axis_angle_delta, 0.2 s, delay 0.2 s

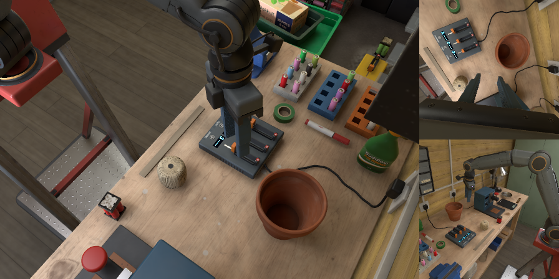R 691 79 270, 15 -7 -99, 84 -51 16, 46. Camera 869 -255 877, -31 43 -85, 82 57 -2

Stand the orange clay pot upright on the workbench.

position: 5.8 3.1 -6.9; rotation: -0.14 -0.16 0.98 15.3
